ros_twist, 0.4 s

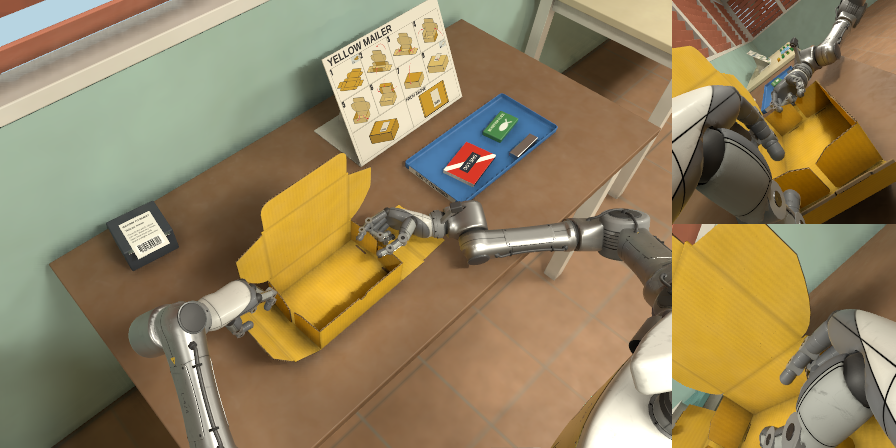R 655 -101 860, 3 100 -9, 100 -4 -5, 28, tips 14 20 134, 16 81 136, 7 47 80, -11 43 72. L 673 209 905, -1 -37 -93, 4 93 -37, 19, tips 16 -26 122, 17 -75 124, 7 -47 81, -10 -43 71. Base. Camera 187 486 1901, 43 -43 -79, -71 -70 0

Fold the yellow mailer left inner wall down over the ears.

right_twist: {linear: {x: 0.000, y: 0.000, z: 0.000}, angular: {x: 0.00, y: 0.00, z: 0.00}}
right_gripper: {position: 0.035}
right_thumb: {thumb_x: 0.000, thumb_y: 0.000, thumb_z: 0.000}
right_index: {index_x: 0.000, index_y: 0.000, index_z: 0.000}
right_middle: {middle_x: 0.000, middle_y: 0.000, middle_z: 0.000}
right_ring: {ring_x: 0.000, ring_y: 0.000, ring_z: 0.000}
left_twist: {linear: {x: -0.001, y: -0.062, z: -0.005}, angular: {x: -0.35, y: 0.02, z: -0.01}}
left_gripper: {position: 0.018}
left_thumb: {thumb_x: 0.000, thumb_y: 0.000, thumb_z: 0.000}
left_index: {index_x: 0.000, index_y: 0.000, index_z: 0.000}
left_middle: {middle_x: 0.000, middle_y: 0.000, middle_z: 0.000}
left_ring: {ring_x: 0.000, ring_y: 0.000, ring_z: 0.000}
cmd_vel: {linear: {x: 0.000, y: 0.000}, angular: {z: 0.000}}
